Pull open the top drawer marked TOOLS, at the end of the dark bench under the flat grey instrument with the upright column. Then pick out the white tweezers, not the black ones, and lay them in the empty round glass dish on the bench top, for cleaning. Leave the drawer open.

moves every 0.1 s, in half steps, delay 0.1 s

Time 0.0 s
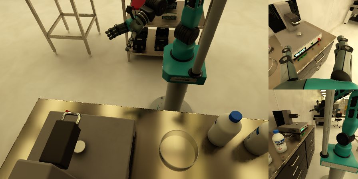C554 R479620402427532440436499577106t500436622i519562623m500562623r481562623

hold
Ri500502499r500502499
Ri500509496r500509496
Ri500512494r500512494
Ri500519488r500519488
Ri500515490r500515490
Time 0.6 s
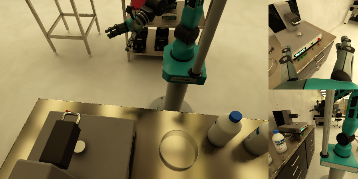C554 R479620402427532440436499577106t500436622i519574618m500562623r481574618

Ri500511492r500511492
Ri500506495r500506495
hold
hold
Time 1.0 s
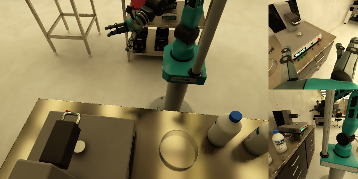C554 R479620402427532440436499577106t500436622i519585609m500562623r481585609

R494508500500500497500t500504500m500496500
R485522497496502493500t500507500m500493500
R471544493494506487500t500510500m500490500
R458564491493508480500t500511500m500490500
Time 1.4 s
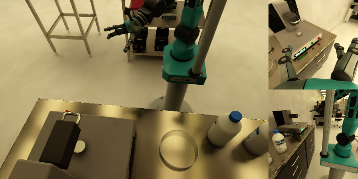C554 R476625402428534440438504578098t500442622i519586609m500555624r481586609

R448580492491510474500t500509499m500490499
R444588493488510471500t500508499m500489499
R445592494487510469500t500506500m500489500
R446596496488510468500t500506500m500489500
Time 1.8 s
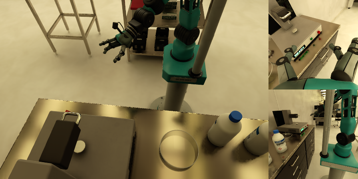C554 R465643400431544442446522581075t500452622i519586609m500542623r481586609

R451598498488512468500t500507500m500489500
R453598501488512468500t500508500m500488500
R458600507488512468500t500509500m500488500
R462602511488510468500t500509500m500488500
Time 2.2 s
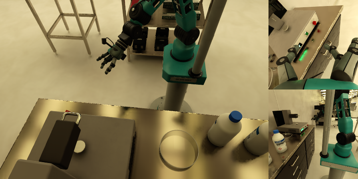C554 R455664401438555444461541582055t500459622i519586609m500529623r481586609

R472602516487510469500t500508500m500493500
R481606524487512469500t500508500m500495500
R490606525488512468500t500507500m500496500
R491608523488510468500t500509500
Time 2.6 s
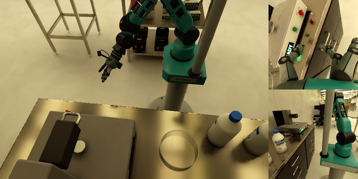C554 R451689405448563443481557580037t500469622i519586609m500521623r481586609

R488606513488510468500t500510500
R484604500488512468500t500504499m500494499
R480594483488512468500t500515495i500497503m500478491r500497503
R475586471490510469500t500503499i500501500m500501500r500501500
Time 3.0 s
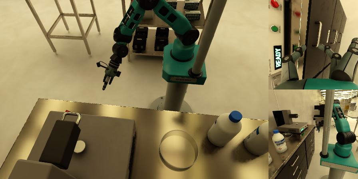C554 R447710404459569441502566575015t500479620i519585609m500508620r481585609

R475566468490508477500t500503499m500501500
R481544472494506484500t500499502i500501499m500512504r500501499
R489522484496504493500
R496510493t500500501
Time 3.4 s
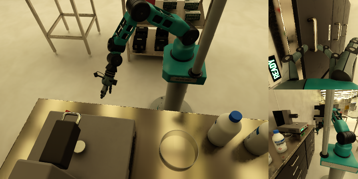C554 R444718399464571439511568572023t500479621i519585610m500517623r481585610

R500502500499500498500
hold
hold
R499500498
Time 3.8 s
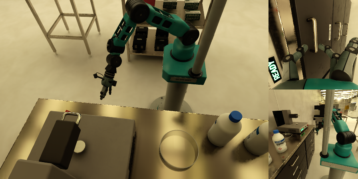C554 R444718399464571439512568572025t500479622i519585610m500519623r481585610

R495510491
R491524484
R485540476
R482548470
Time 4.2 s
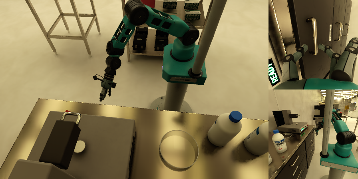C554 R442724396464571439512568572025t500479622i519585610m500519623r481585610

R482546470
R482538473
R486530478
R489522481
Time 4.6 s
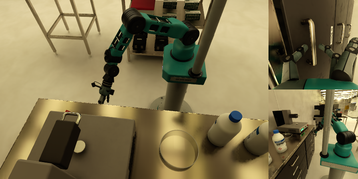C554 R439732390464571439512568572025t500479622i519585610m500519623r481585610

R492512488
hold
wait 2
R500498503t500503500m500496500
Rt500505500m500495500
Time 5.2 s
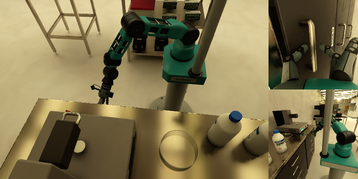C554 R438733389464571439512568572025t500479622i519585610m500519623r481585610

Rm500495500
R498500501t500505500m500495500
Rt500505500m500495500
Rt500505500m500495500
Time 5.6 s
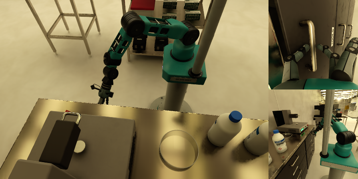C554 R438733390464571439512568572014t500484622i519585610m500513623r481585610

Rt500505500m500495500
Rt500505500m500495500
R501500510t500505500m500495500
R504500523t500505500m500494500
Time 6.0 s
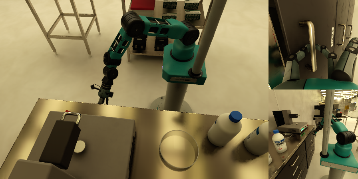C554 R438733390464571439512568572003t500489622i519585610m500507623r481585610

R506500537t500503499m500496498
R507502552t500511494i500499500m500488493r500499500
R510502573t500520489i500497502m500479486r500497502
R513500589t500524486i500495504m500474481r500495504
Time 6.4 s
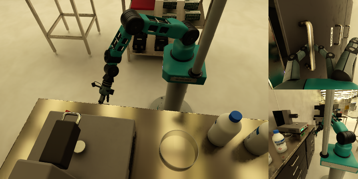C554 R439733400464571439512568572000t500490622i519582612m500502621r481582612

R515500603t500521488i500495504r500495504
R516498610t500519489i500497503r500497503
R517498615i500498502r500498502
R517498612i500498501r500498501
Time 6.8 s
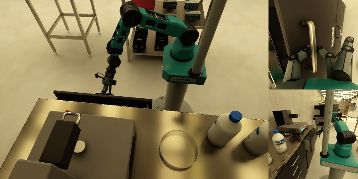C554 R443733421464571439512568572000t500494620i519576617m500500620r481576617

R517498612
R517498615
R517498615501500502500
R517498615i500503498r500503498
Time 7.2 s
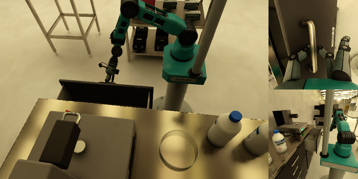C554 R446733441464571439512568572000t500494620i519571620m500500620r481571620

R517498612
R517498615
R517498615
R517498615
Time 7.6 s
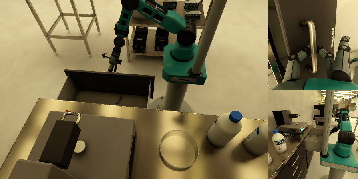C554 R450733466464571439512568572000t500494620i519572620m500500620r481572620

R517498612
R517498609
R515498598
R514498580
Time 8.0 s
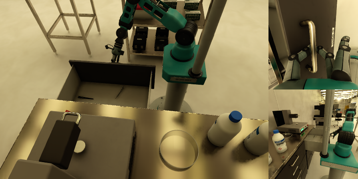C554 R452733485464571439512568572000t500494620i519572619m500500620r481572619

R510498557
R507498542
Rm500476483
R502498509
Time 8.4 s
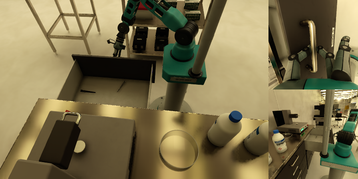C554 R454733496464571439512568572000t500494620i519572619m500501620r481572619

hold
hold
R500500503t500512494i500504498m500483489r500504498
Rt500502500i500509494m500497499r500509494
R501500504t500495502m500507502
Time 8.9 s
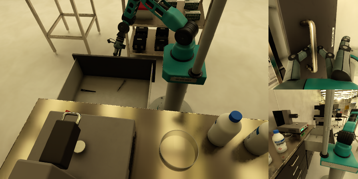C554 R454733496464571439512568572000t500494620i519575617m500501621r481575617

R501500504t500491502m500510502
R501500504t500489501i500505496m500512501r500505496
R501498504t500487500i500505496m500513500r500505496
R508486512t500491500i500505496m500509500r500505496
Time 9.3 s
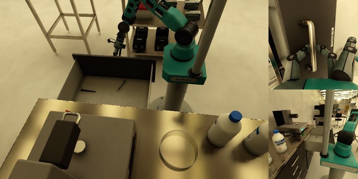C554 R454733497464571439512568572011t500486622i519581613m500511623r481581613

R513472521t500495500m500506500
R518448527507498502500t500499500i500502498r500502498
R519426526514498504500
R513408510525498508500i500501499r500501499
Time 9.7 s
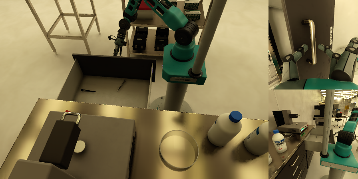C554 R457725502463572441511566574025t500479622i519585610m500519623r481585610

R505402490533496511500i500503498r500503498
R502412469536490511500
R503430455535486510500i500502498r500502498
R503452439532482510500
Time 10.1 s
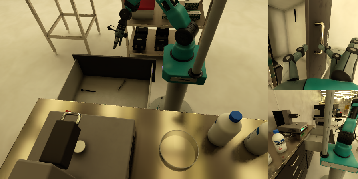C554 R459705498460582459501545589025t500479622i519586608m500519623r481586608

R506470427530478511500
R508488417528474511500
R507498410525470508500
R508508408524468506500
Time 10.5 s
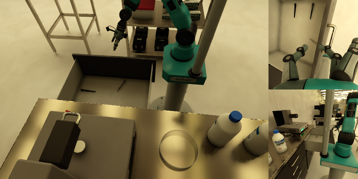C554 R460701481461586469481526595025t500479622i519586608m500519623r481586608

R508512408524468506500
R511522414522468505500
R509530424524470503500
R508540438524470500500
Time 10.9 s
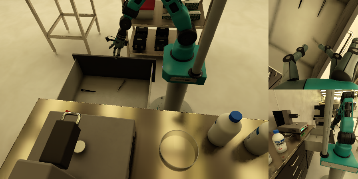C554 R462704466464590474461511592025t500479622i519586608m500519623r481586608

R505548448523468499500
R506558461523468496500
R507568471525470495500
R505578485526470493500
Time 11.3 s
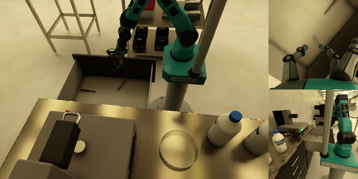C554 R463715456470594482441497581025t500479622i519586608m500519623r481586608

R503586495525472492500
R504594505526472491500
R503598513525472489500
R503598519525474489500
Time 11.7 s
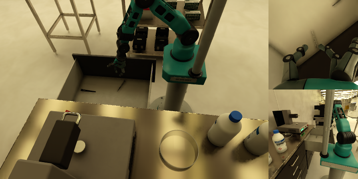C554 R464734456479598495425487565025t500479622i519586608m500519623r481586608

R501592520523478490500
R502570514518482493500
R501548510512488495500
R501524507506494498500
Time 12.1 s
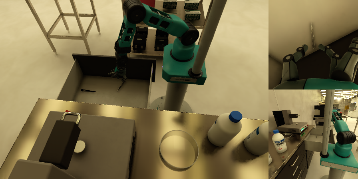C554 R465751459485599506415484551025t500479622i519586608m500519623r481586608

hold
hold
hold
R500516503
